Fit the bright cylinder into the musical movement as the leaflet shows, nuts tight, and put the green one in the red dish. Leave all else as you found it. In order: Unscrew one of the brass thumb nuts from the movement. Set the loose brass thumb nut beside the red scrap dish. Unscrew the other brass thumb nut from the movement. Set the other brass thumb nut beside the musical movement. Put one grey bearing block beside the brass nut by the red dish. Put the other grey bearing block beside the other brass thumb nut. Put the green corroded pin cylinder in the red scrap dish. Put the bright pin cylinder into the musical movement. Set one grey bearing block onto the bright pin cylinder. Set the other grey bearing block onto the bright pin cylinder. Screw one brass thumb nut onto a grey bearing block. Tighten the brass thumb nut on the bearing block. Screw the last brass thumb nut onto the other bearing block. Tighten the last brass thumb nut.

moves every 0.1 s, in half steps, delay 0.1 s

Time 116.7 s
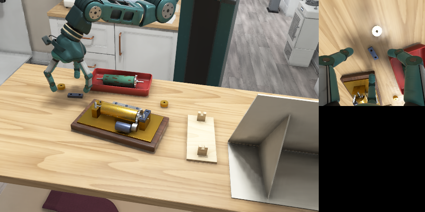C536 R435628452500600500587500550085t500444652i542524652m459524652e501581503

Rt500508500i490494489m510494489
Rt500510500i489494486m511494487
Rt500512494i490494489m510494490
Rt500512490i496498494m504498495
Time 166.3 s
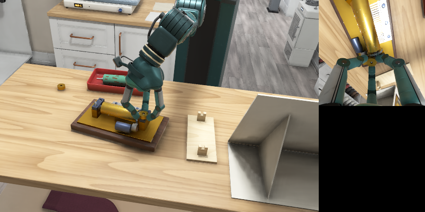C536 R493621410500600500591500541023t500480653i517510653m483510653e524576481

Rt500519490i477487485m523487485
Rt500529482i465480471m535480471
Rt500532479i462478466m538478466
R502500499500506500500
R502500499500536500500
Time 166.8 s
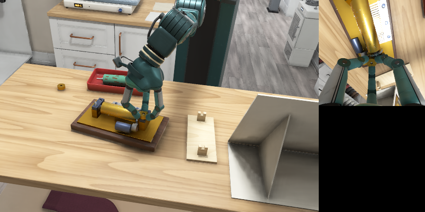C536 R492621410500600500591500541018t500483652i514508652m485509652e524576481

R502500499500570500500t500530481i463479468
R502500499500588500500
R501500497500586500500
R498500501503556501500
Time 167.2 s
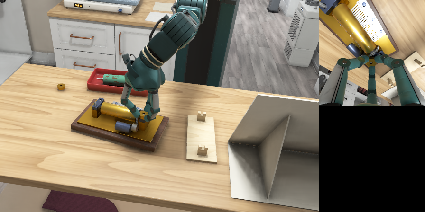C536 R493621409500600499600500493017t500481652i514508652m487508652e524568472

Rt500532480m534480470
hold
hold
R498502505t500517492i478487487m519489488
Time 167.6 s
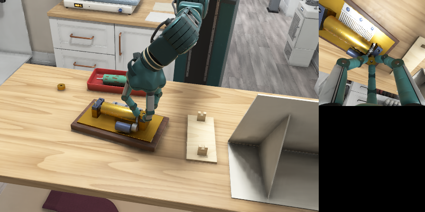C536 R493621409499600500598501478017t500481652i515509652m488507651e524566470

Rt500499500i499500500m501500500
Ri501500500m499500500
R498496505499504498500t500499500i502501500m499500500
R495476504499502498500t500499500i502501500m500500499
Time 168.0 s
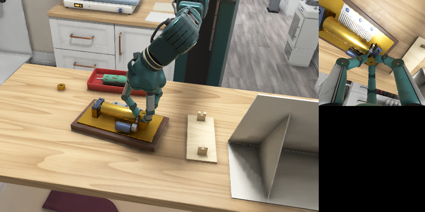C536 R493621410500600500597500477022t500478652i516509653m485509653e524566470

R490458507t500498500i503501500m500500499
R473460518500496500500t500494500i507504500m493504499
R454476534500494500500t500495500
R435492549500490500500t500497500
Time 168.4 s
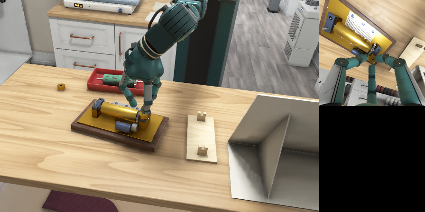C536 R489613413500600500598500478030t500475652i520512653m482510652e521568473

R420502559500488500500m496502501
R413510563500488500500
R411512563500488500500
R413516564500488500500
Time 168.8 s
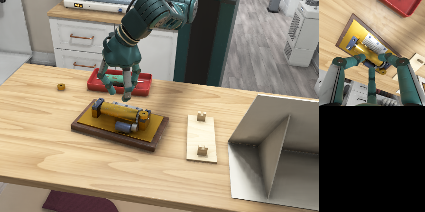C536 R475613423500600500599500485037t500473653i523513653m477513652e516573480

R415518564500490500500
R416522561501490502500
R414524562501488502500
R415528563500488500500
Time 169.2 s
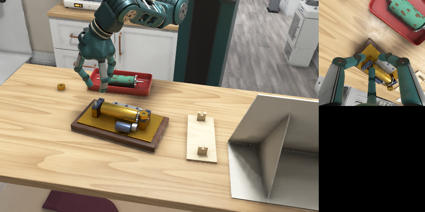C536 R455617438500600500600500494038t500473653i523513653m477514653e507578491

R415530563500488500500
R416534561500490500500
R418536560499490503500
R422536558499490503500
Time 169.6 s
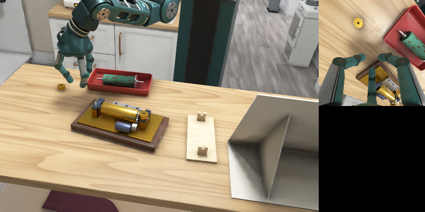C536 R437623452501600500600499502038t500473653i523514653m477514653e500579499

R426536554500490500500
R441528542500492500500
R459520531499494503500
R479512517
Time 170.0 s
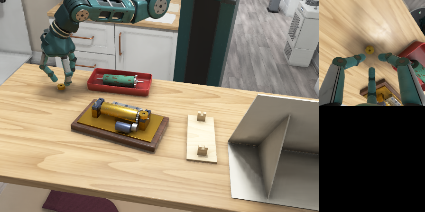C536 R423630462501600500600499509038t500473653i523514653m477514653e494577503

hold
hold
hold
hold
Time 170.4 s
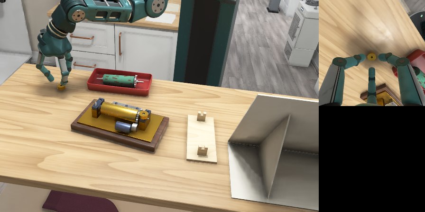C536 R422630464500600500600500510038t500473653i523514653m477514653e493577504

hold
hold
R499502498
hold
hold
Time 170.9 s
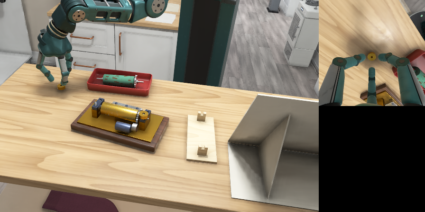C536 R422630464500600500600500510038t500473653i523514653m477514653e493577503

hold
R500518500
R500534500
R500540500
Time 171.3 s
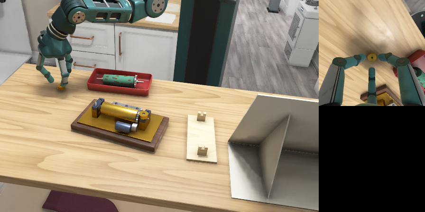C536 R422634464500600500600500510038t500473653i523514653m477514653e493577503

R498534501
R498520501
R500508500
hold
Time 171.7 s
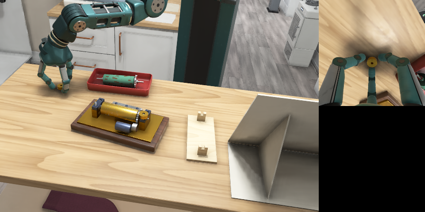C536 R422638464500600500600500510038t500473653i523513653m477514653e493577503

hold
Rt500505500i495497500m505497500
hold
Rt500505500
Rt500505500i495497500m505497500
Rt500505500i495497500m505497500
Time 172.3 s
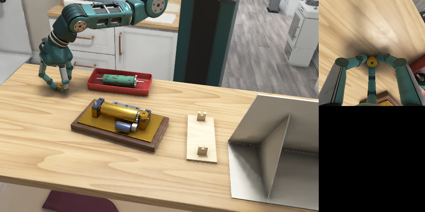C536 R422638464500600500600500510028t500478653i519511653m481511653e493577503

Rt500505500i495497500m505497500
Rt500501499i498499499m502499499
Rt500504498i494497497m506497497
Rt500507496i490494494m510494494
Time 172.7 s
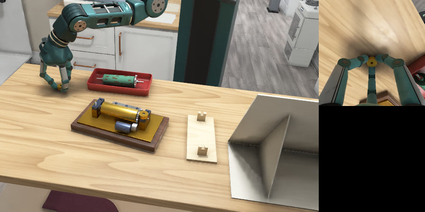C536 R422638464500600500600500510022t500481653i517510653m483510653e493577503

Rt500509496i488493494m512493494
R500490500
R503466496500498500500
R513450485500494500500
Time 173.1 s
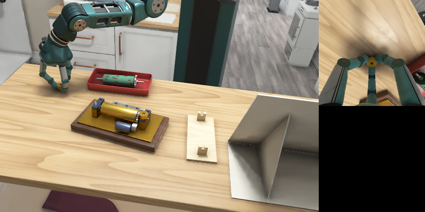C536 R422635464500600500599500510020t500482652i516509652m484509652e493577503

R527450469500490500500
R543454452502484499500
R558456436502478499500
R566460426499476498500
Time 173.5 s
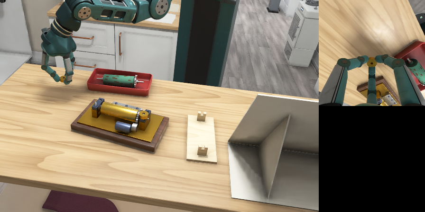C536 R430624454500600500598500521020t500482652i516509652m484509652e497578500

R570464424499474498500
R569470422500472500500
R570478419500472500500
R569486422499474498500
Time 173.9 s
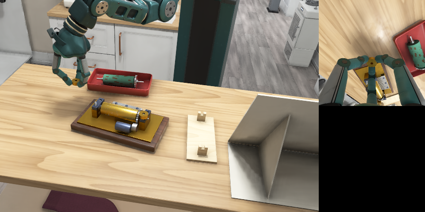C536 R445617437500600500592500540020t500482652i516509652m484509652e502577493

R570492424499474498500
R561498433500478500500
R546500449500482500500
R527500469499488498500
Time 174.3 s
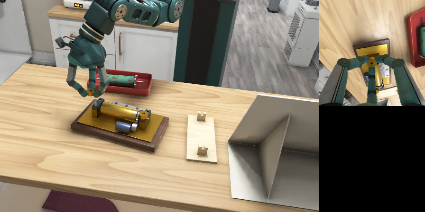C536 R457616423500600501584500554020t500482652i516509652m484509652e507575487

R512502488
hold
hold
hold
